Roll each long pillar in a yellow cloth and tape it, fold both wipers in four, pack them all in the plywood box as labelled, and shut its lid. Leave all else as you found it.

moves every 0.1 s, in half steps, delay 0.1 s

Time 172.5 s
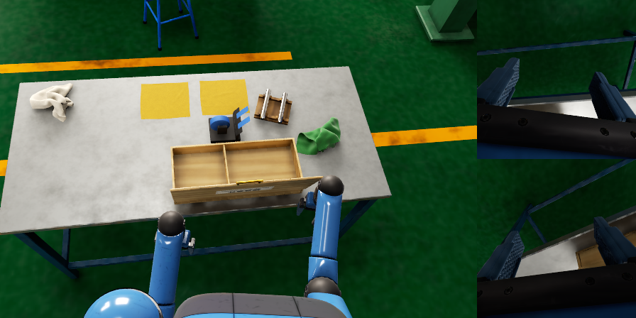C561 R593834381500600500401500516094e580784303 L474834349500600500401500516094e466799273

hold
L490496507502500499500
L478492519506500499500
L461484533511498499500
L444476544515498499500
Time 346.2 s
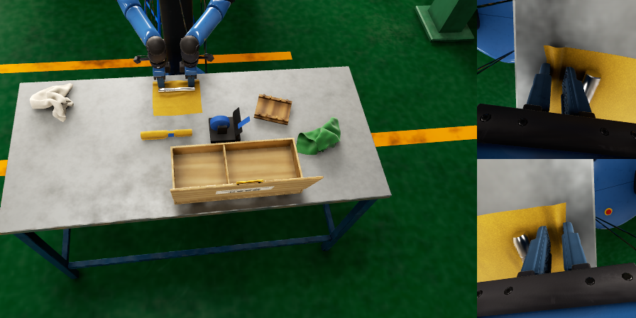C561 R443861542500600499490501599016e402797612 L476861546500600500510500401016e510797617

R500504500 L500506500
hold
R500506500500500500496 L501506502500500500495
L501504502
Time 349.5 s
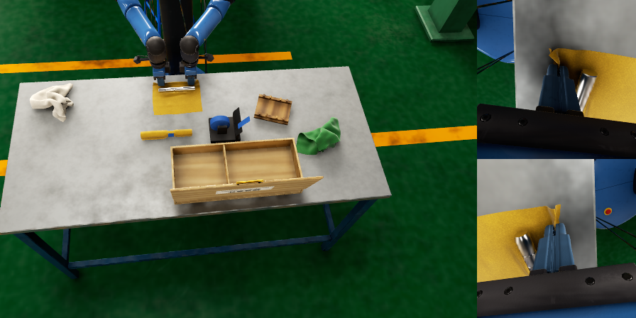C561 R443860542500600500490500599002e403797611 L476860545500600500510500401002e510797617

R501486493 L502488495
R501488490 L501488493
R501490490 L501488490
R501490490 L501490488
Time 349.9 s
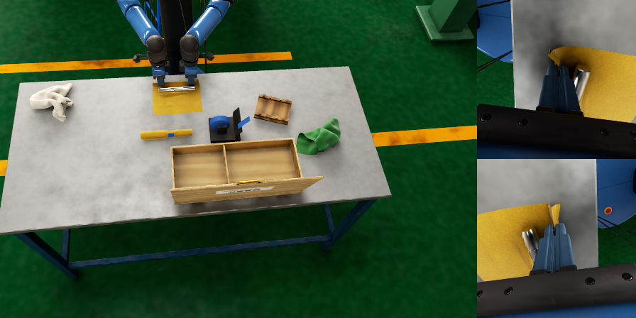C561 R443858540500600500490500599002e404797610 L476858544500600500510500401002e509797616

R501490488 L501490488
R501492488 L503492489
R501492488 L502494487
R501496488 L501496488
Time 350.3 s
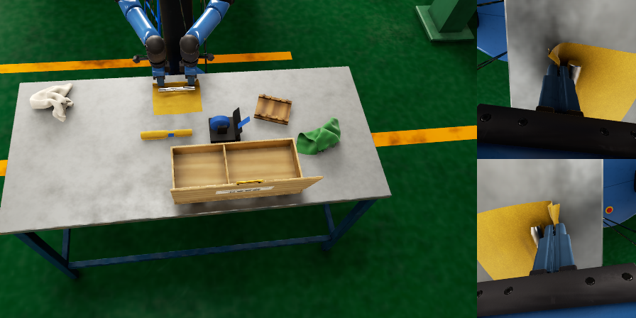C561 R443856538500600500490500599002e405798608 L476856541500600500510500401002e509797614

R501498486 L502498487
R501500486 L501498486
R501500486 L501498486
R501500486 L501500486
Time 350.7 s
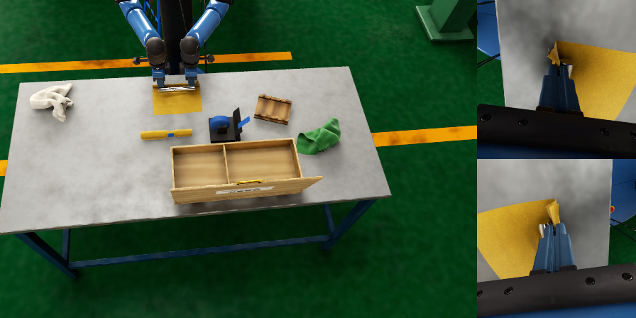C561 R443855535500600500490500599002e406798605 L476855538500600500510500401002e508797611

R501498486 L501500486
R501498486 L501500486
R501500486 L503500485
R501500486 L501500486
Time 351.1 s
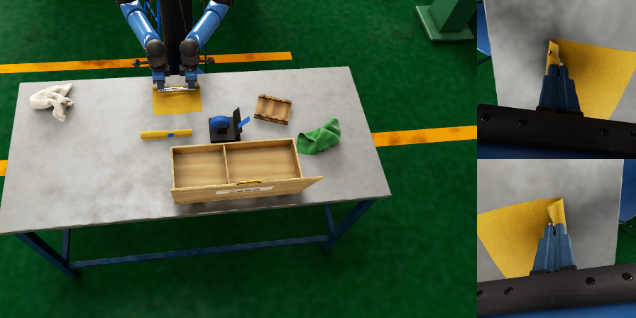C561 R444855532500600500490500599002e408798603 L477855535500600500510500401002e507796608

R501500486 L501500486
R501502486 L501502486
R501502486 L502502487
R501502486 L502502487
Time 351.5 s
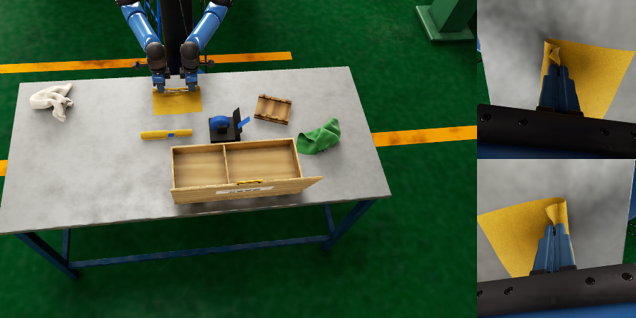C561 R444855528500600500490500599002e409797600 L477856531500600500510500401002e506796606

R501502486 L501502486
R500502487 L501502486
R500502487 L501502486
R501502488 L501502490
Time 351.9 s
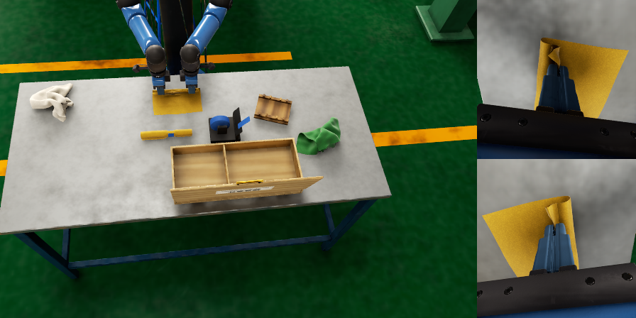C561 R444856525500600500490500599002e410797597 L477856528500600500510500401002e505795603

R501502493 L502502492
hold
R500500500
hold
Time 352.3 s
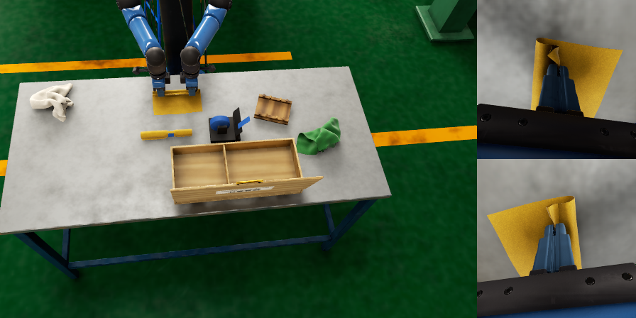C561 R444856524500600500490500599002e410797596 L478856527500600500510500401002e505795602

hold
hold
R500500496500500500515 L500500496500500500515
R501500493500500500524 L501500493500500500524
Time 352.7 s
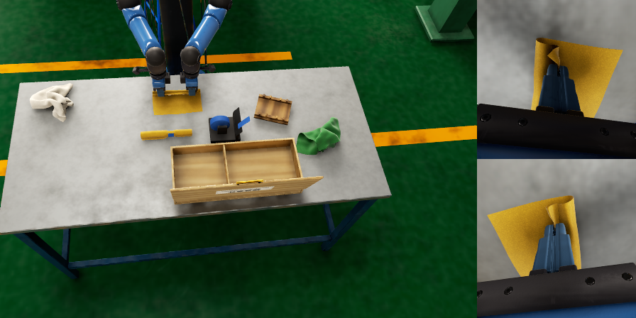C561 R444856523500600500490500599002e411797596 L478856527500600500510500401002e505795602

R500500491 L501498490
R501498490498502501527 L501500490500500500527
R501500490 L500500491
R500502491500500500500 L501500493500500500510
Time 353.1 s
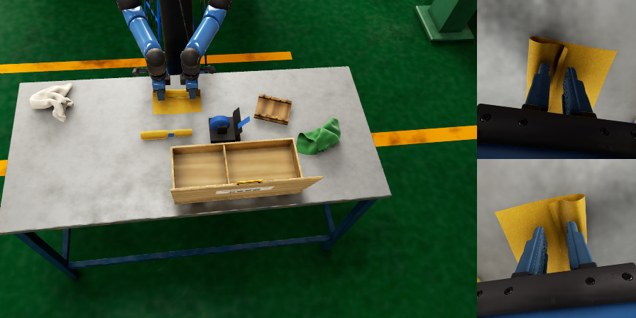C561 R445856521500600499490501600029e411797594 L478856524500600500510500401029e504794600

R500500491 L502502492
R501500490 L501502490
R501500490 L501500488
R501500490500500500503 L501500490
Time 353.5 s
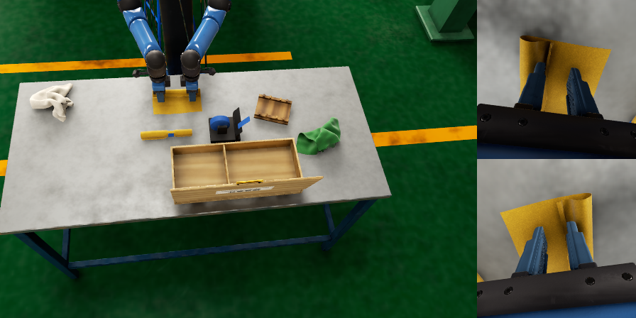C561 R445857519500600499490501600029e412797592 L478857522500600500510500401031e504794598

R502500492 L501500493
R501500493 L501500493
R500498496 L501498493
R500496496 L499496494500500500503
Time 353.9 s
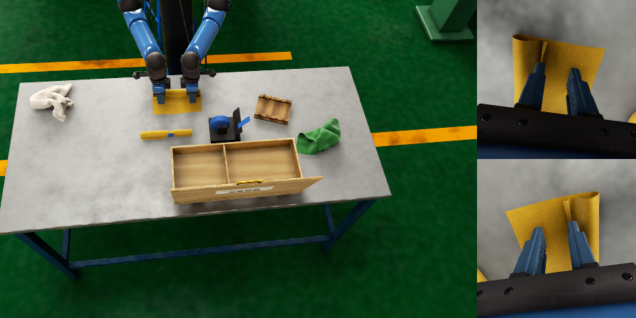C561 R445857517500600500490500600032e413796591 L478857521500600500510500401031e504793596

R502494495 L500492496
R502492495 L501490497
R500488496 L501490497
R501488497 L501490497
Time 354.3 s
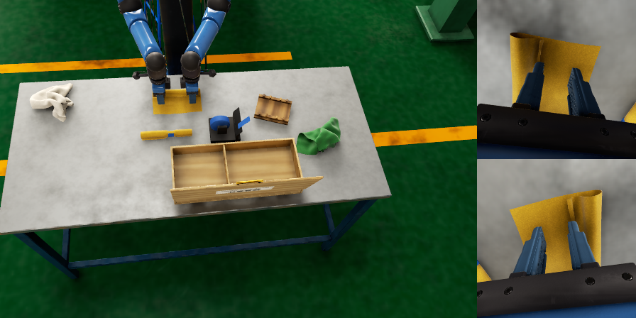C561 R445855516500600500490500600032e413796590 L478855520500600500510500401034e504793596

R500492500 L499492498
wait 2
R500500500
hold
R502498504 L500498504
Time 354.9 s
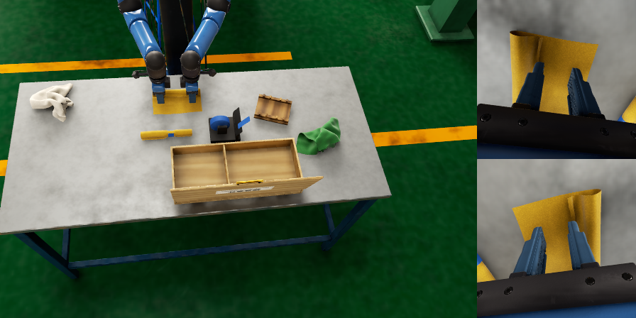C561 R445854516500600500490500600032e413796590 L478854519500600500510500401034e503793595

R502498508497500499500 L498498508497500499500
R503498514496500500500 L494498515496500500500
R503496519496498500500 L493496517496500500500
R503498519495498498500 L493496517495500498500
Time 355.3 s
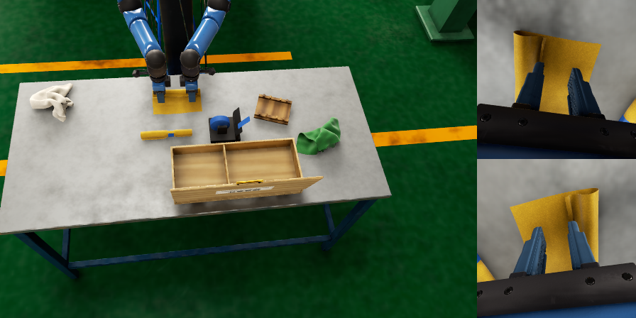C561 R446854518500600497490503599032e412797593 L477854522500600498510498401034e504794599

R502498517493500499500 L495496516495500498500
R502500517 L495498516496500500500
R504498516495500498500 L496500518494500501500
R502500517495500498500 L495500516493500499500
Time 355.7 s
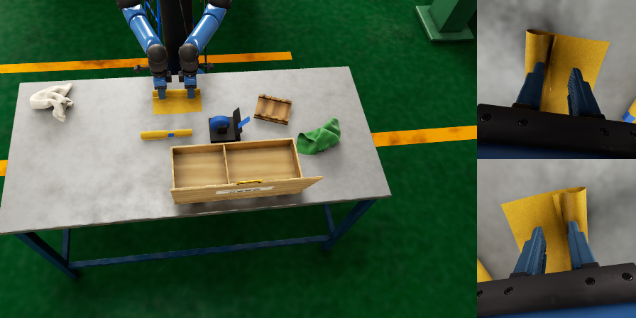C561 R446853522501600493490507599032e410797598 L476853525501600494510494401034e505795604

R502500520495500498500 L496500518495500498500
R502500520493500499500 L496498518493500499500
R501500518491500500500 L497500520493500499500
R499502519491500500500 L497502520493500499500
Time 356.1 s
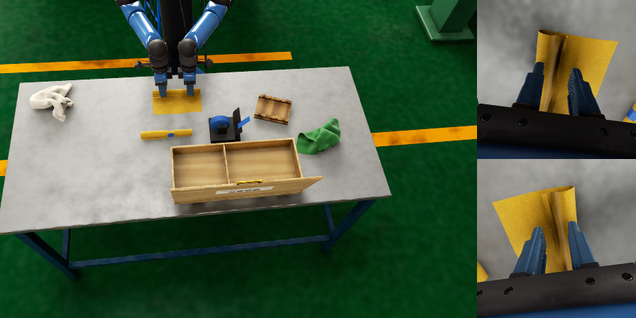C561 R447853526501599488490512599032e407798604 L475853529502599488510488401034e507796610

R499504519490500499500 L497506520491500500500
R498506517490500499500 L500508516490500499500
R498508513493500499500 L499508512490500499500
R498510505495500498500 L499510507
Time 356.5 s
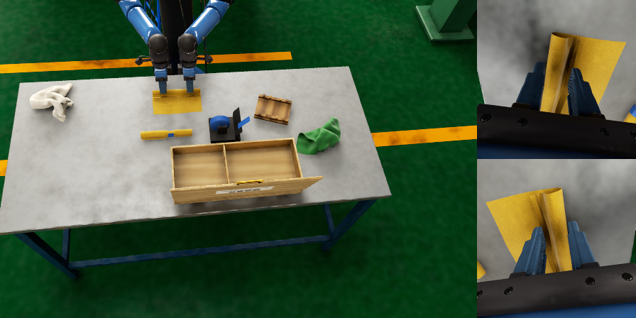C561 R446854530502598481490519598032e403797610 L475854533502598482510482402034e509797616

R500512500 L500512500497500499500
R501516497 L501516497
R501520497 L501518497498500501497
R501518497 L501516497500500500497
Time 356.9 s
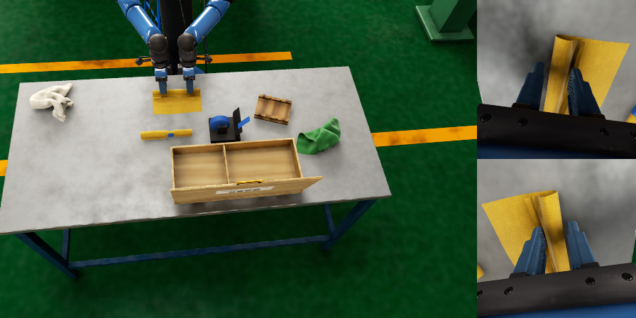C561 R446858530502598479490521597032e403797610 L475858533503598479510479403034e509797617

R501512497 L501512497500500500500
L499506498
hold
L500500500
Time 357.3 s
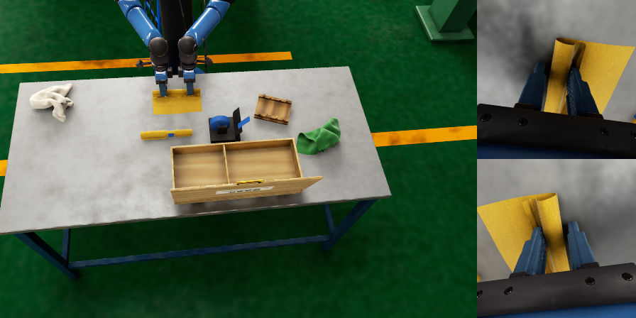C561 R446860530503598479490521597032e403797610 L475860533503598479510479403031e509797616

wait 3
R500500500500500500496 L500498500500500500497
R499500498
R501500497500500500492 L499500498500500500493
hold
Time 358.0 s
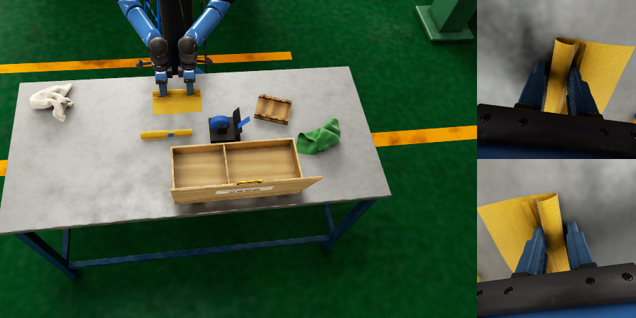C561 R446860529503598479490521597024e404797610 L475860533503598479510479403028e509797616

R500500500 L501500497
hold
R500498500500500500490 L500500500500500500490
R499498498500500500490 L500500500500500500490
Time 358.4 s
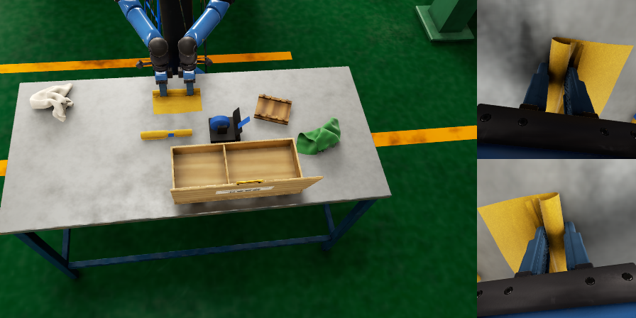C561 R446860529503598479490521597021e404797610 L475860532503598479510479403022e509797616

R499500498500500500490 L499500498500500500490
hold
hold
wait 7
R500498500505500502500 L500498500505498502500
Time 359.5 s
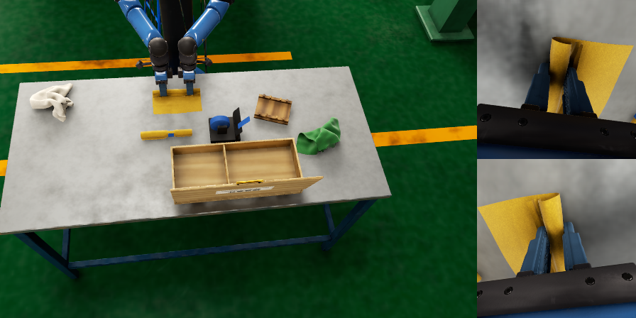C561 R446860529503598479490521597021e404797609 L475860532503598479510479403022e509797616

R501496502510500501500 L501496502510498501500
R501494502514500501500 L501494502514500501500
R499494503520500503500 L499492503520500503500
R500494504522500504500 L499492503522498502500
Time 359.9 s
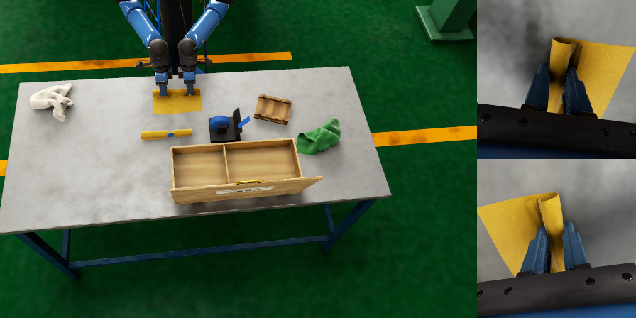C561 R446859529501599488489512599021e406798605 L475859532501599488510488401022e507797611

R498494505523500501500 L500496504523498501500
R499494507523500501500 L499496507522500502500
R499494507522500502500 L499494507522500502500
R499496507522500502500 L500496509522500502500
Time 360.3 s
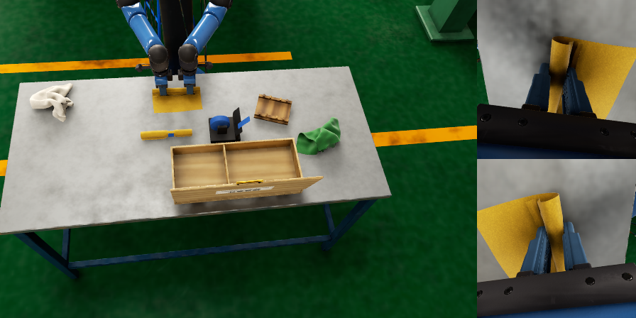C561 R446859530500600505489495599021e410797598 L475859534500600505511505401021e505795604

R499496507522500504500 L500496509522500502500
R499496507522500504500 L499496507523500501500
R499496507522500502500 L499496507524500503500
R498496505522500502500 L499498507522500502500
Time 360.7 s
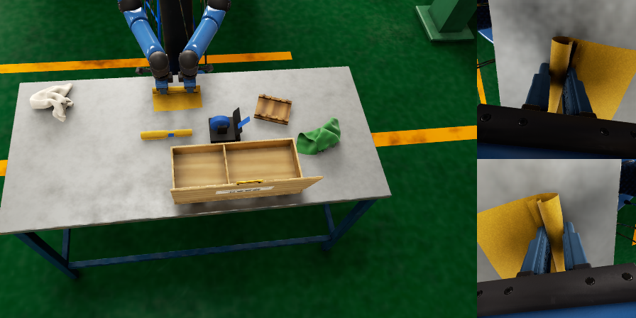C561 R446858532498597522490478597021e413796590 L475858535498597522510523403021e503793596

R498496505522500502500 L498498505522500502500
R500496504522500502500 L500496504522500502500
R500496504522500502500 L500496504522500502500
R500498504522500502500 L500498504522500502500
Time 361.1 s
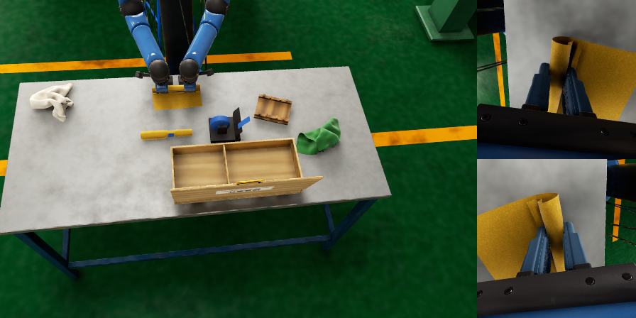C561 R446858533496592538490462592021e416794582 L475858536496592538510538408021e501790588

R499498503522500502500 L499498503522500502500
R501500502517500502500 L499498503517500502500
R500502500513500502500 L501498502512500501500
R500500500 L501498502507500501500
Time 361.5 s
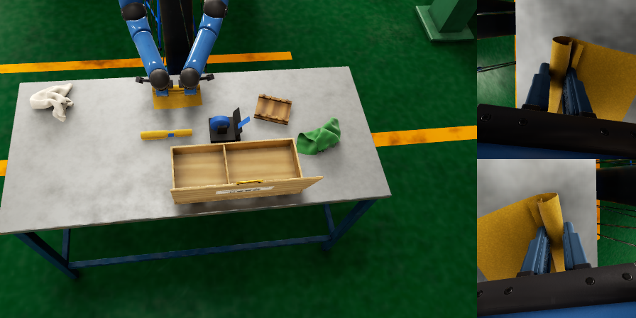C561 R446858534494586551491449585021e419792575 L475858537495586551509551415021e500786580

hold
hold
L500500500
R499500498 L499502498497502499500
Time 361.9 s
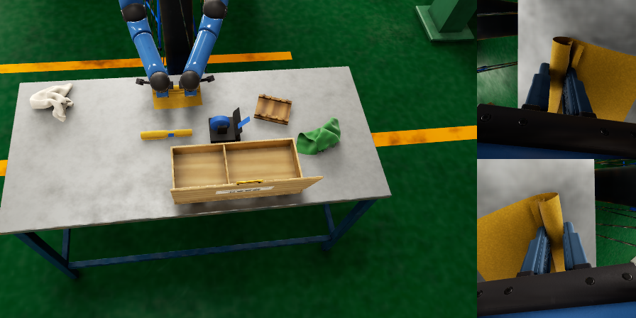C561 R446858534494585552491447584021e419792575 L475858537494585553509553416021e500785579

R500502496497500499500 L500502496
R500502496496500500500 L500502496496500500500
R501504497491500500500 L501504497491500500500
R502504499487500498500 L502504499487500498500
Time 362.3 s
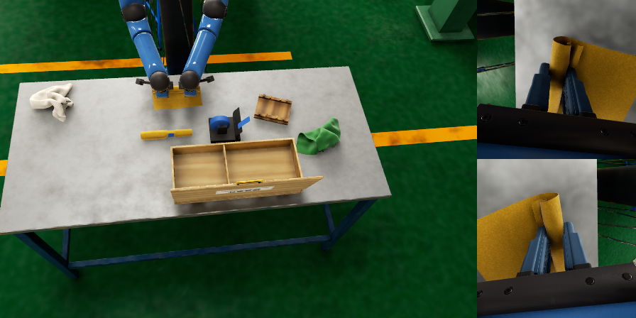C561 R446859533494586550491450586021e419792576 L475859536495586550509550414021e500786581

R500504500485500497500 L500504500486500499500
R499504498485500497500 L499504498486500499500
R501504497486500499500 L501504497485500497500
R501504497486500499500 L502504499486500499500
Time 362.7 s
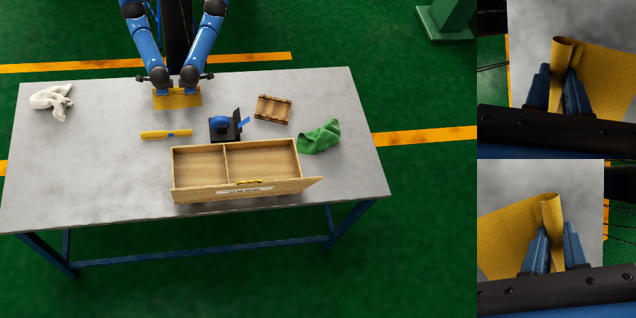C561 R446859532496592540490460591021e417794582 L475859536496591540510541409021e501789587

R500502500488500499500 L500502500488500499500
R500502500491500500500 L500502500490500499500
L500502500
R500500500
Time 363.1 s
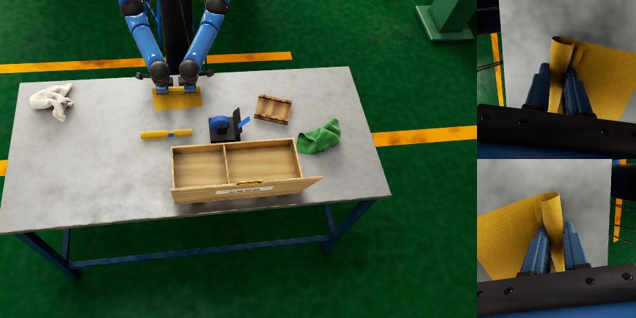C561 R446859532496594533490467594021e415795585 L475859535497595532510533406021e502791591

hold
hold
R500500500500500500510 L500502500500500500510
R500500500500500500506 L500500500500500500506
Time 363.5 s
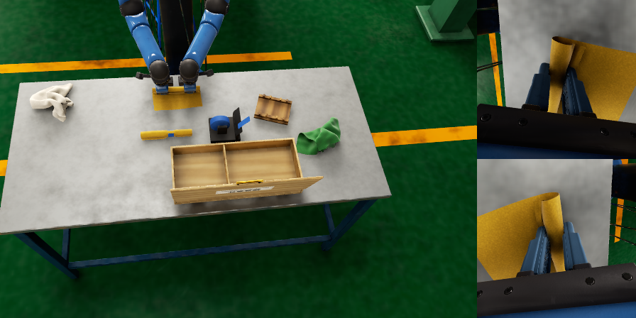C561 R446859532496594533490467594021e415795585 L475859535497595533510533406021e502791591

R500498500
hold
L500500500
hold
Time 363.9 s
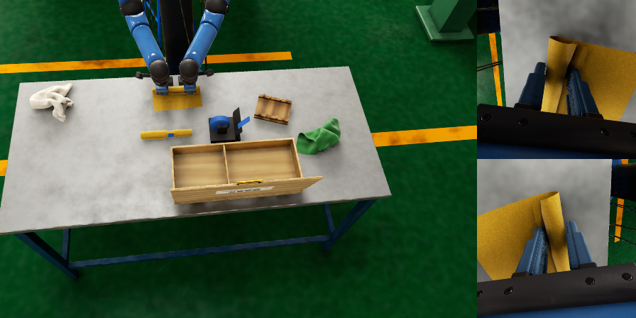C561 R446859532496594533490467594027e415795585 L475859535497595532510533406031e502791591

hold
hold
R500500500497500499505 L500500500498500501505
R500498500493500499500 L500498500496500500500
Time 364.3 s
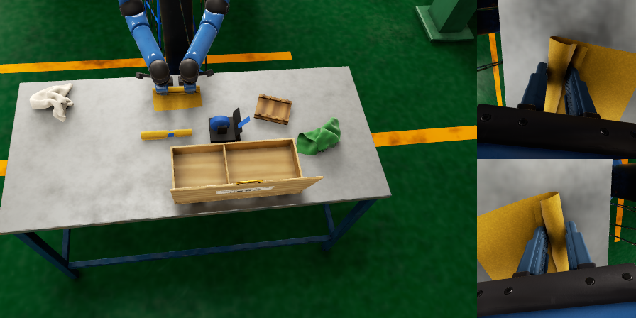C561 R446859532497595532490468594027e415795586 L475859535497595532510532406027e502791592

R500494500488500499500 L500494500488500499500
R500488500483500498500 L500488500481500499500
R501484502478500496500 L501484502478500496500
R499480503474500498500 L500480500475500495500
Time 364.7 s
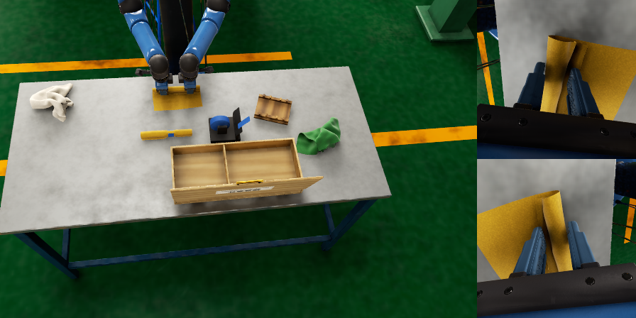C561 R446857532498598520489480597032e412797593 L475857535498598520511520403032e504794598

R498480501478504498500 L504480500477500499500
R500486500488510499500 L514484497486500503500
R503490501494518501505 L528486494491500505500
R504490500494526501500 L542486489490500507500
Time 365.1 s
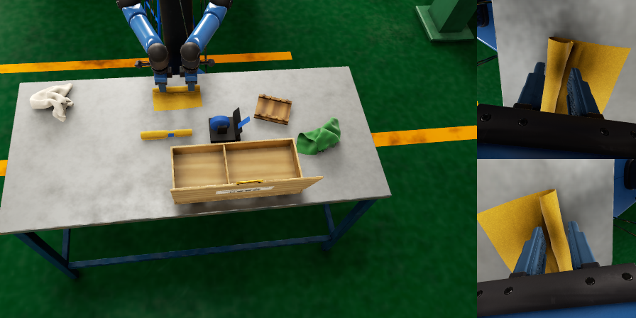C561 R446854533499600508497492600032e410797598 L478853535497600507510508401032e507796606

R503488501494530501509 L548484488489500508505
R503488505494530501500 L550484491489500508500
R503490505493530499503 L550484491491500509522
R504492503493530499500 L549486489495500512500
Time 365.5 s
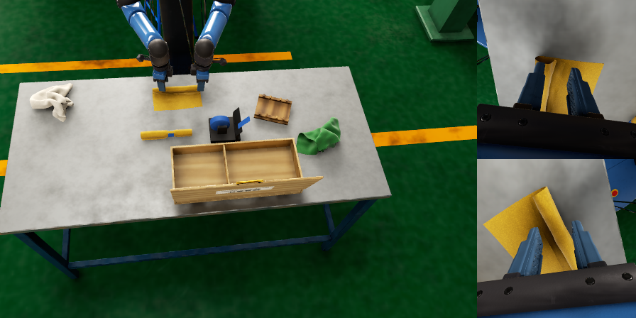C561 R447851533500600503520497598044e408798601 L489850532490599499510500401046e510797611

R504496503494530501504 L547486486497500511525
R505498504496532502500 L548488483499500510500
R506500503498532501504 L544490485500500509512
R508500502500532500500 L533492489499500507500
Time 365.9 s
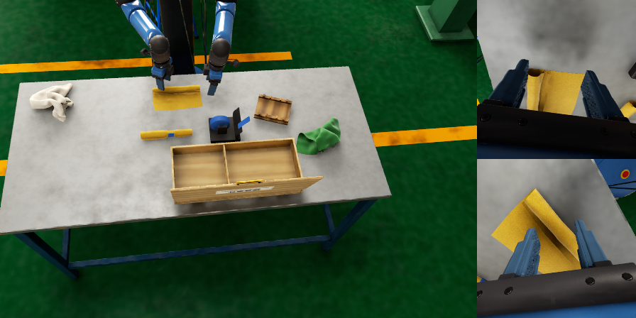C561 R448851534500600500543500590052e408798603 L499847529481598498510500401080e512797610

R511500503500532500505 L521494493500500504500
R512500505500530500500
R512500505500530500504
R514500504500532500500
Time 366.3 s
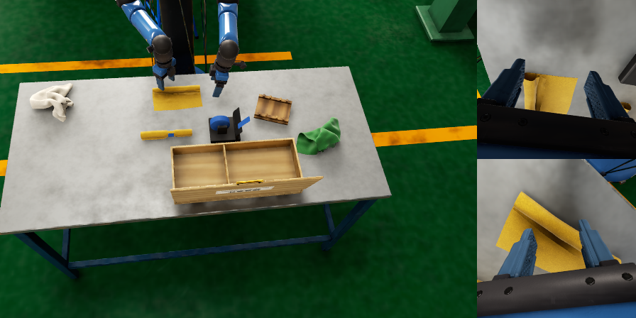C561 R450851535500600500563500578061e408798602 L502846528479598498510500401080e513797609

R515500503500532500504
R515500503499530498500
R514502504499530498505
R514502504502532499500
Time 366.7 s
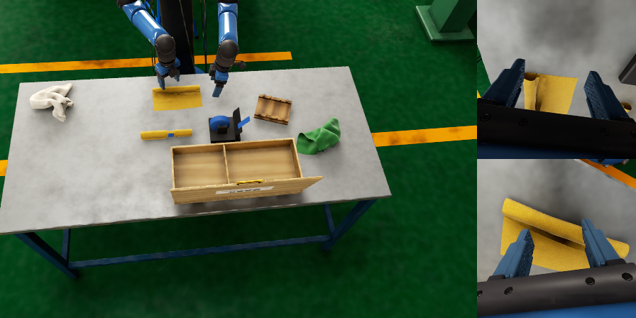C561 R454851535500600499580500560070e409798601 L502846528480598498510500401080e513797609

R514500504502532499500
R514502504500532500500
R514504504500532500505
R514504504500530500500
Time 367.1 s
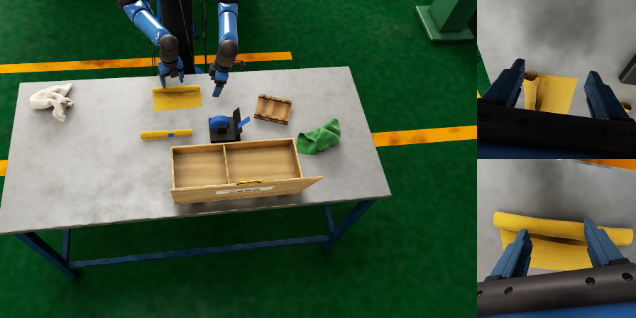C561 R457852536500600500592500538075e410797601 L502846528480598498510500401080e513797609

R514506504500530500500
R514508504500532500500
R511508503500528500503
R508506502500520500500
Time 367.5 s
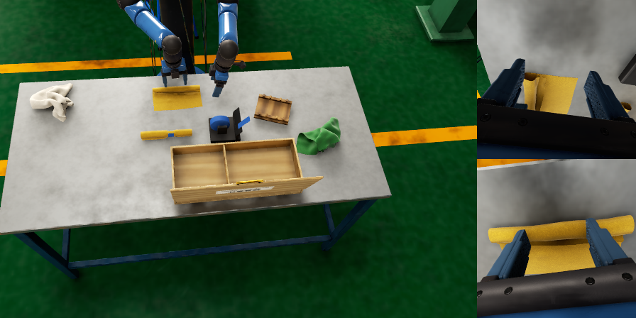C561 R459853537500600500599500516078e410797600 L502846528480598498510500401080e513797609

R505504502500512500500
R501502502500506500500
hold
hold
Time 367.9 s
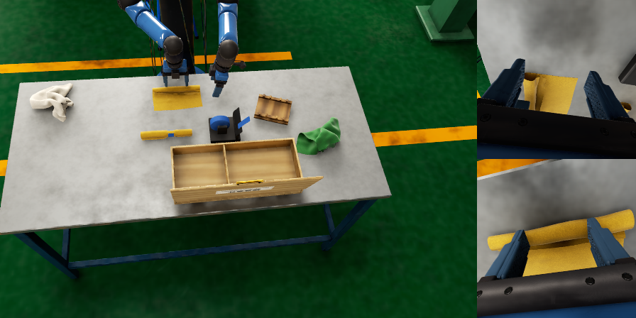C561 R460854537500600500599500510078e411797600 L502846528480598498510500401080e513797609

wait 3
R498502505
R499506510
R499510507
R499510503
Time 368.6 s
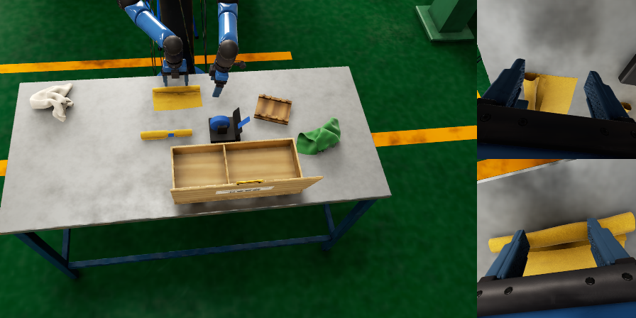C561 R460855538500600500599500511078e410797601 L502846528480598498510500401080e513797609

R500508500
R502506499
R501502497
R501500493
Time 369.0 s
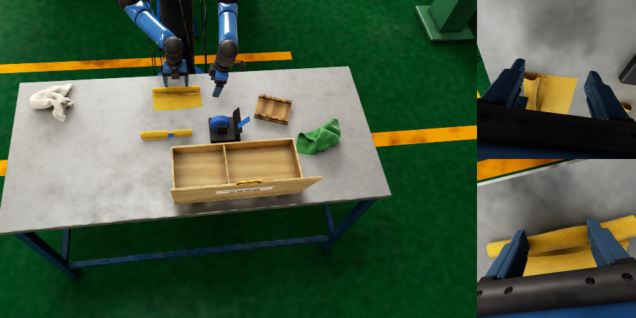C561 R460856538500600500599500511078e410797601 L502846528480598498510500401080e513797609

R501500488
R501502486
R501502486
R501504486
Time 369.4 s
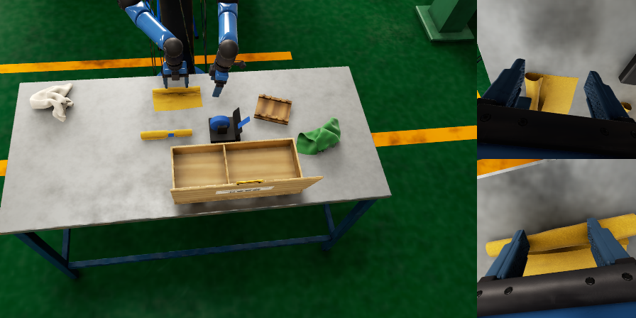C561 R460856536500600500599500511078e411797599 L502846528480598498510500401080e513796609

R501504486
R500504487
R500504487
R501504486
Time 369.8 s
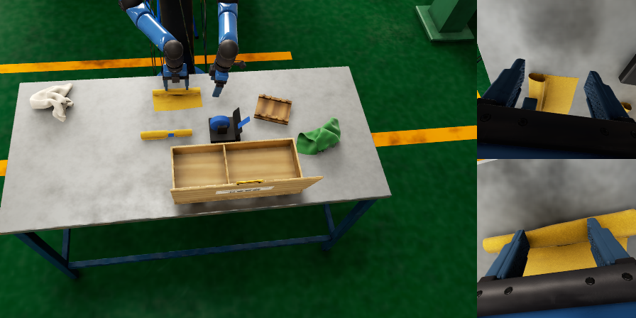C561 R460856533500600500599500511078e413797596 L502846529480598498510500401080e513797609

R501504486
R501504486
R500504484
R500504484
